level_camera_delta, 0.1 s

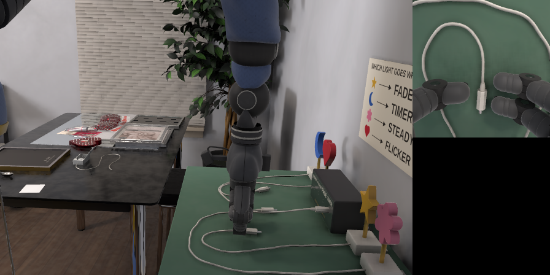R 81 381 724, -1 100 1, 11 0 99, 24, tips 0 -24 158, 15 22 160, -15 23 160. Camera 402, 1 26 96, 100 -3 0

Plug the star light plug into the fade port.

R502505501499500500494t500504498i500497498m500496498
